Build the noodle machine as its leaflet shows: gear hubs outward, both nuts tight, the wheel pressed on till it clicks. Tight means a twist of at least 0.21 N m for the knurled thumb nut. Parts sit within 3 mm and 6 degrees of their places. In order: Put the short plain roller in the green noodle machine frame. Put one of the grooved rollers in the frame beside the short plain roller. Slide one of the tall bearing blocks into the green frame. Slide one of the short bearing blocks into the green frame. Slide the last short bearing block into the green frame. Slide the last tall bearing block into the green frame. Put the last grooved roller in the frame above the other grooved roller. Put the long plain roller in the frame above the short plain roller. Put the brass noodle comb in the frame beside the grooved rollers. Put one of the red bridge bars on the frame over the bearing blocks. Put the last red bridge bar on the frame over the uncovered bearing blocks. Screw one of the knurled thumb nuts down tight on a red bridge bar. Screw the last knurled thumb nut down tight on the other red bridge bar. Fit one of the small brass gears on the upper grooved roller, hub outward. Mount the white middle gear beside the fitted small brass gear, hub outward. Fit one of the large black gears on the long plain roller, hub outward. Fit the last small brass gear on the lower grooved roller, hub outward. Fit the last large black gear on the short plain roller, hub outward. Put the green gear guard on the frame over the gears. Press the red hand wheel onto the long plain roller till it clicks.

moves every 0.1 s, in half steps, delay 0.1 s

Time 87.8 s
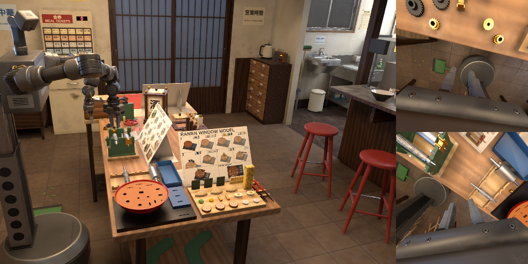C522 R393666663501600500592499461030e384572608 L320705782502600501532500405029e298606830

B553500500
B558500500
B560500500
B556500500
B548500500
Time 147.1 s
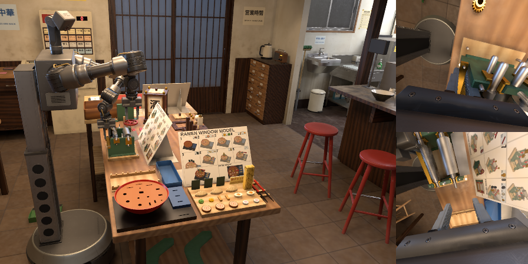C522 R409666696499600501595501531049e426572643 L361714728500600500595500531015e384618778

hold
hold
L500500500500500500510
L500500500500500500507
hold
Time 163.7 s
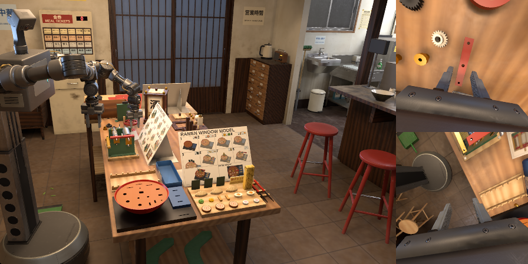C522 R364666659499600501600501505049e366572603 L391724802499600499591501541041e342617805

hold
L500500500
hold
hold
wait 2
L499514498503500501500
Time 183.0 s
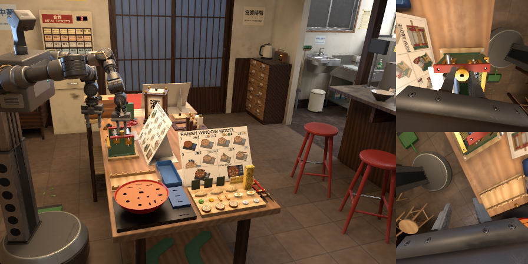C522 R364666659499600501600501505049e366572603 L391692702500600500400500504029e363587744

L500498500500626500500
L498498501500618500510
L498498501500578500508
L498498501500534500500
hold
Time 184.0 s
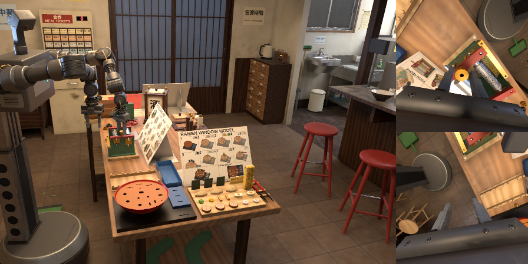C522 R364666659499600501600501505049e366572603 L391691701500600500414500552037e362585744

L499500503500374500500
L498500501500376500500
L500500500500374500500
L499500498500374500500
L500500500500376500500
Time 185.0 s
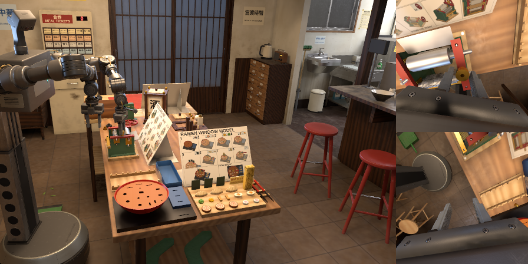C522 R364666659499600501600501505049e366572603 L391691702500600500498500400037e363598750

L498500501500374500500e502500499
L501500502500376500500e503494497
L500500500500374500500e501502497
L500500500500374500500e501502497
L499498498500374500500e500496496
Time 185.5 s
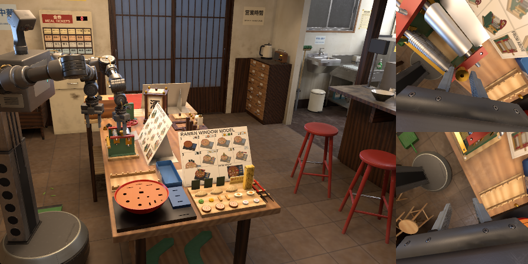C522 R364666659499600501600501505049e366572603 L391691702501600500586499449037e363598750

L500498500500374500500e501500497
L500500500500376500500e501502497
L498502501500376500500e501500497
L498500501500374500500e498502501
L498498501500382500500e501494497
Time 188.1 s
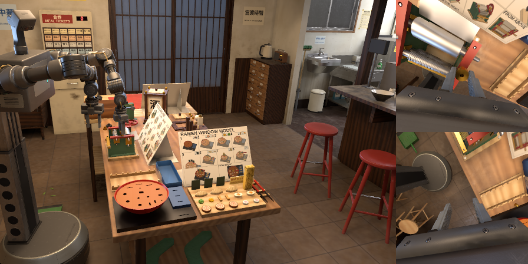C522 R364666659499600501600501505049e366572603 L391691701500600500546500411028e363587745

L500498500500624500500e499494498
L501498502500626500500e500498500
L501498502500626500500e500500500
L501498502500626500500e500498500
L501498502500624500500e500498500
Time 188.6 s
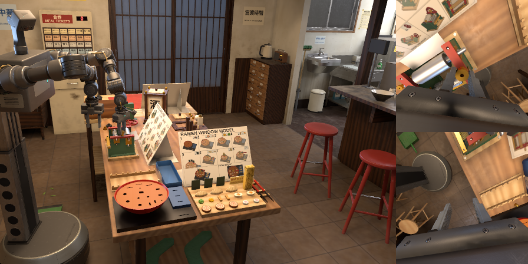C522 R364666659499600501600501505049e366572603 L391692701500600500447500415028e363587744

L501498502500626500500e500500500
L501498502500624500500e500502506
L501498502500626500500e500496504
L501498502500624500500e500496504
L501498502500626500500e500500500
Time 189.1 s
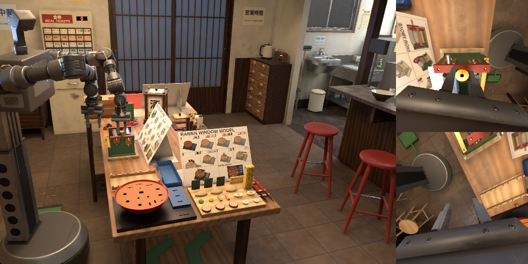C522 R364666659499600501600501505049e366572603 L391692701500600500400500503028e363587744

L501498502500626500500
L501496502500618500510e498482494
L501496502500580500509
L501496502500536500500
hold
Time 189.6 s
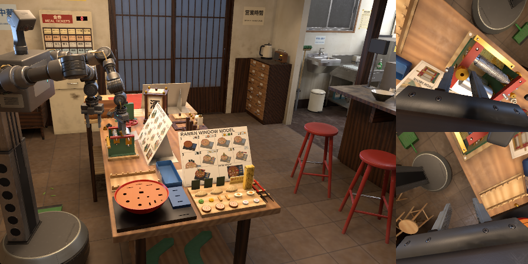C522 R364666659499600501600501505049e366572603 L391691702500600500438500579037e362584743

L499500498500492500500
L499500498500452500500
L499500498500410500500
L500502500500382500500
L501502502500374500500
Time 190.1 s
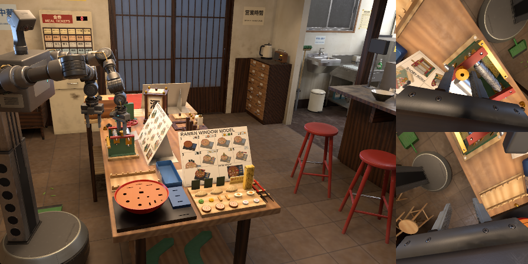C522 R364666659499600501600501505049e366572603 L391691701500600500414500550037e363586744

L499500503500374500500
L498500501500376500500
L497500499500376500500
L499500498500376500500
L500500500500374500500
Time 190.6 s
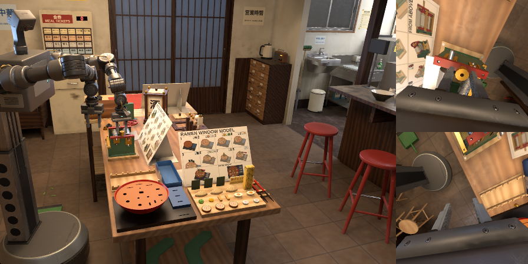C522 R364666659499600501600501505049e366572603 L391691701500600500419500442037e363596749

L501500502502374499500e499516503
L501500502502374499500e500496496
L500500500500374500500e501492497
L497500499500374500500e500498500
L500498500500374500500e501504502
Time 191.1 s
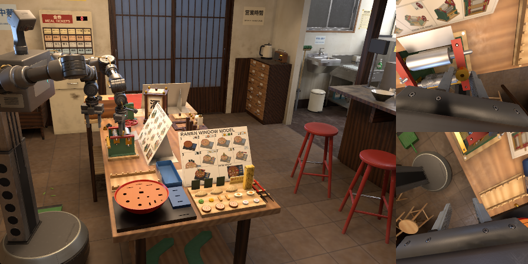C522 R364666659499600501600501505049e366572603 L391691702500600500500500400037e363597749

L500500500500374500500e500500500
L500500500500374500500e500500500
L500500500500374500500e498498501
L499500498500374500500e501496497
L499500498500374500500e500502500
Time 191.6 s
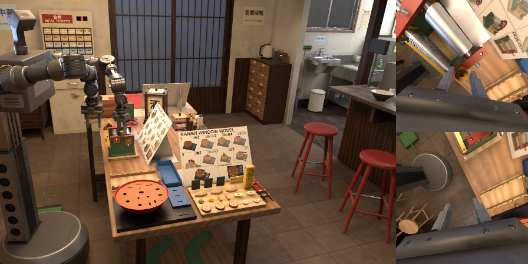C522 R364666659499600501600501505049e366572603 L391691702500600500587500450037e363598750

L498500501500376500500e503502501
L499500503500376500500e501498502
L500498500500374500500
L500498500500372500500e502502499
L497500499500380500500e502504499
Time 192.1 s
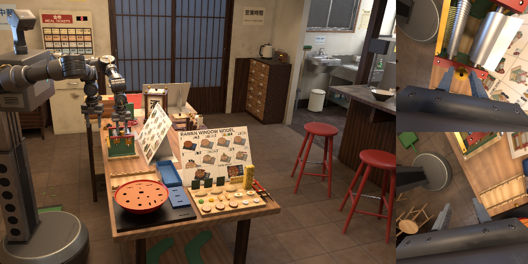C522 R364666659499600501600501505049e366572603 L391691701500600500587500550037e363598750

L500500500500422500500
hold
L501500502500492500500
L500500500500500500486
hold
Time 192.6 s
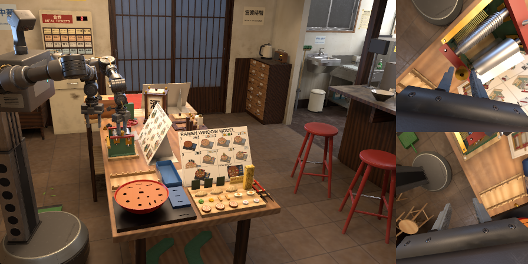C522 R364666659499600501600501505049e366572603 L391691702500600500556500583037e363599750

hold
hold
hold
hold
L501500502500500500490
hold
hold
L502502504
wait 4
L502502504500546500500
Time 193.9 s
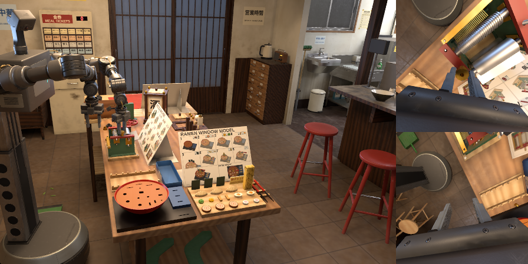C522 R363666659499600501600501505049e366572603 L391691701500600500556500583029e363599750

L502502504500592500500
L502502504500622500500e501470491
L502502504500626500500
L502502504500626500500e498462486
L502502504500626500500
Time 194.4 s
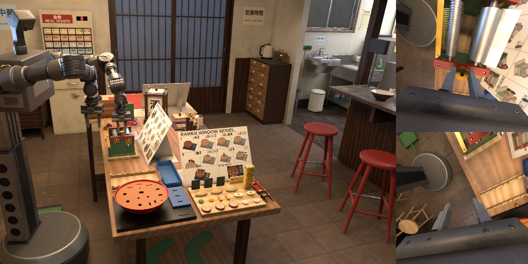C522 R363666659499600501600501505049e366572603 L391691701500600500598500518029e363594748

L502502504502626499500
L502502504502626499500
L502502506502628499500e499482487
L502502506502628499500e500494496
L504502505500626500500
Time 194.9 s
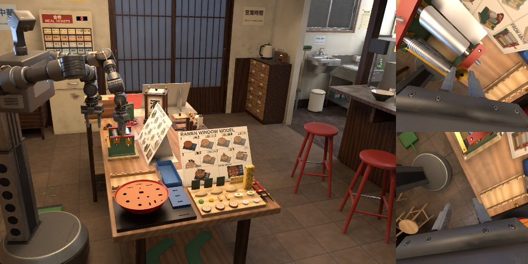C522 R363666659499600501600500505049e366572603 L391691701499600500565500424029e363587745

L503500503499626498500e499496498
L503500503499628498500e500502500
L503500503499628498500e501506508
L503500503499626498500
L503500503499626498500e500500500
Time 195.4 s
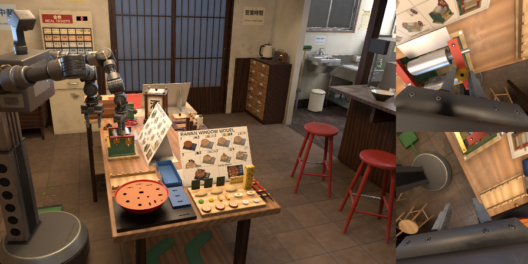C522 R364666659499600501600501505049e366572603 L391691701500600500467500405029e363587744

L503500503499626498500e500502506
L503500503500626500500e500504506
L503500503500626500500e500502500
L503500503500626500500e500500500
L503500501500626500500e500498500
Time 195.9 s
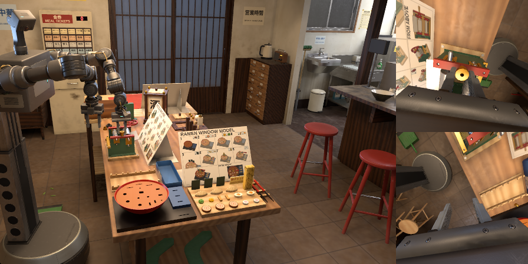C522 R363666659499600501600501505049e366572603 L391691702500600500402500480029e363587744

L503500501500626500500e500498500
L501500502500626500500
L501500502500618500510
L501500502500580500508
hold
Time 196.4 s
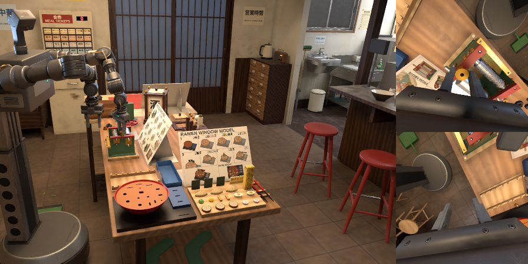C522 R364666659499600501600501505049e366572603 L391692702500600500431500572038e362585743

L500500500500508500500
L500500500500492500500
L500500500500454500500
L500500500500410500500
L500500500500382500500
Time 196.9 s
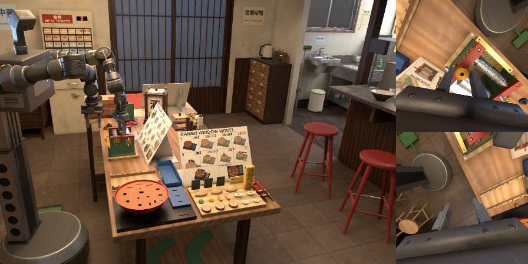C522 R364666659499600501600501505049e366572603 L391692702500600500418500557037e362586744

L500500500500376500500
L500500500500374500500
L500500500500374500500
L498500501500374500500
L498500501500376500500
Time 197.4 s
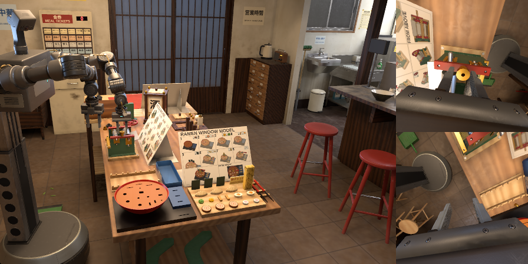C522 R364666659499600501600501505049e366572603 L392691702500600500409500458037e363594748

L500500500500374500500
L500500500500374500500e500520506
L500500500500374500500e503508501
L499500498500376500500e501496497
L499500498500376500500e501496497
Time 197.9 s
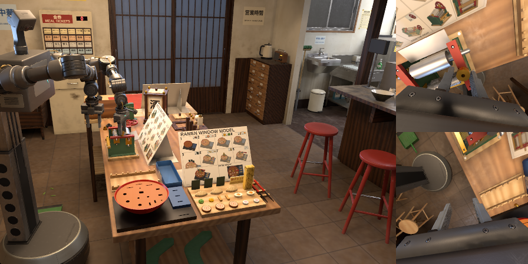C522 R364666659499600501600501505049e366572603 L392692702500600500481500402037e363598750

L499498498500376500500e500500500
L498500501502374499500e499502498
L499500503500374500500e503502501
L500500500500374500500e499496498
L500500500500374500500e501500497
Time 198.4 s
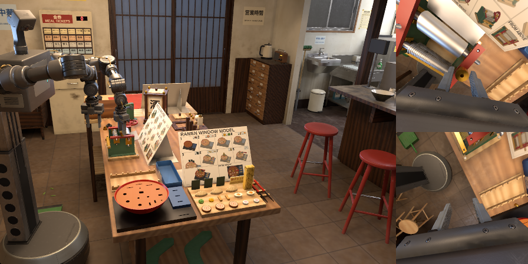C522 R364666659499600501600501505049e366572603 L391692702500600500575500434037e363598750

L499500498500372500500e503502497
L500498500500372500500e500498500
L500500500500374500500e498502501
L500498500500376500500e498500501
L498500501500374500500e502502499
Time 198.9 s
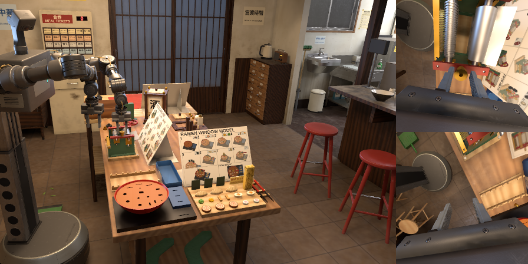C522 R364666659499600501600501505049e366572603 L392691702500600500595500532037e363598750

L498500501500382500500e502498499
L500500500500420500500
hold
hold
L500500500498500501486
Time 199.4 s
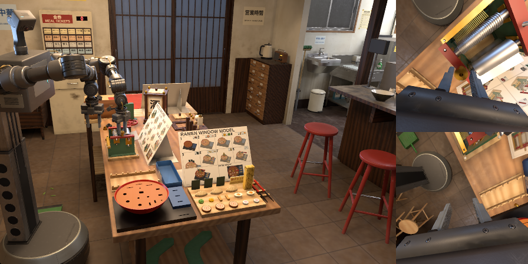C522 R364666659499600501600501505049e366572603 L391692702500600500554500584037e363598750

hold
hold
hold
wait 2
L502498504501544497490
L502496504501588497500e501468493
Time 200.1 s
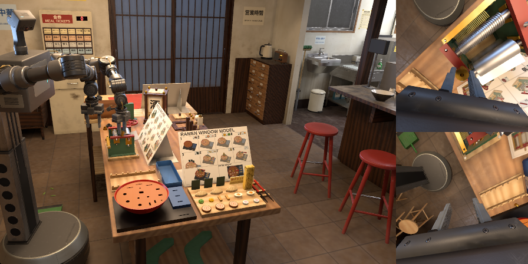C522 R364666659499600501600501505049e366572603 L391692701499600499554501584029e363598750

L502496504501616497500
L502496504501622497500
L502496504501622497500
L502496504501622497500
L502496504501620497500e497462482
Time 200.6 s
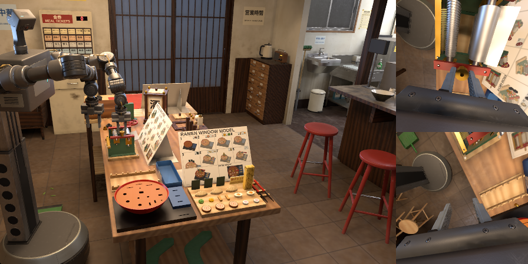C522 R364666659499600501600501505049e366572603 L391692701500600499599501514029e363592748

L502496504501620497500
L502496504501622497500e497476488
L503496503501622497500e500494504
L503496503499622498500
L503496503499618498500e500494504
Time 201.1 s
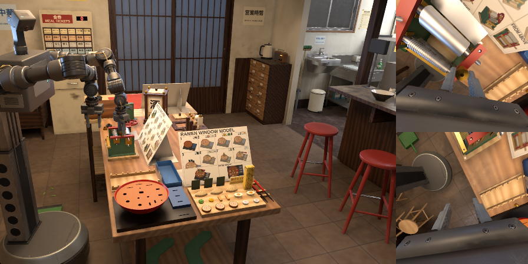C522 R364666659499600501600501505049e366572603 L391692701499600500565500424029e363587745

L503496503499618498500e500494504
L503496503499620498500e500500506
L503496503497620499500e500494504
L503496503497616499500e500494504
L503496503497594499500e500502506
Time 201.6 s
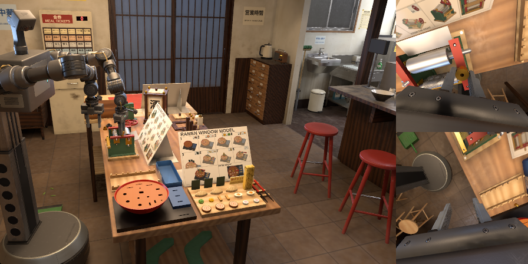C522 R364666659499600501600501505049e366572603 L391692701499600500473500404029e363587744

L503496503497570499500
L503496503497556499500
L503496503500552500500e500500506
L503496503500550500500
L502496504500550500500
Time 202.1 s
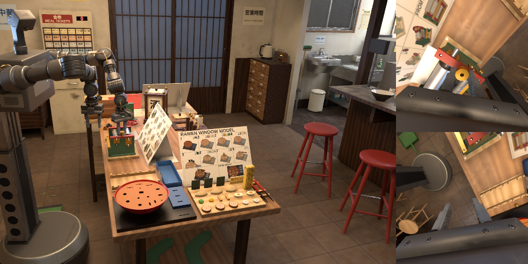C522 R364666659499600501600501505049e366572603 L391692702499600500422499438029e363587744

L502496504500550500500e500500500
L502496504500550500500
L502496504500550500500
L502496504500552500500e499494498
L501496502500552500500e500502506
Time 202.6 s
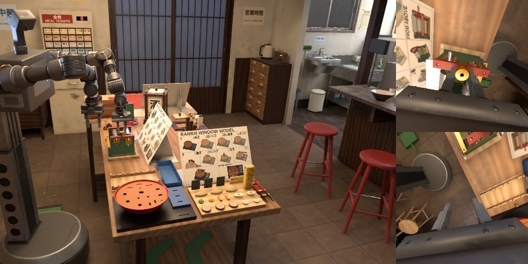C522 R364666659499600501600501505049e366572603 L391692702499600500403499474029e363587744

L502496504500550500500
L500500500500488500500e500498500
L500500500
hold
hold
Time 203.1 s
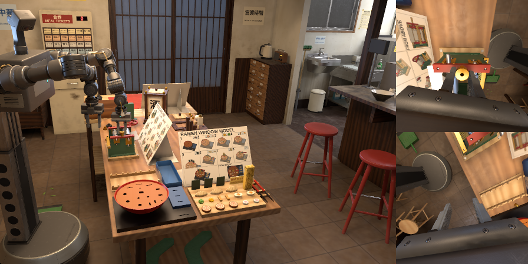C522 R364666659499600501600501505049e366572603 L391692702499600500401499487029e363587744

hold
L501498497501506497500
L501496497501512497500
L501496497501516497500
L501496497499518498500e500500500
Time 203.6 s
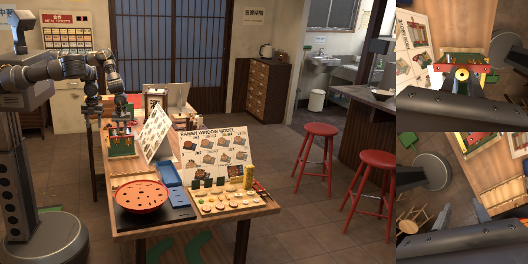C522 R364666659499600501600501505049e366572603 L391692702500600500401500490029e363587744

L501496497499518498500
L501496497500516500500e501506508
L502496499500512500500
hold
hold
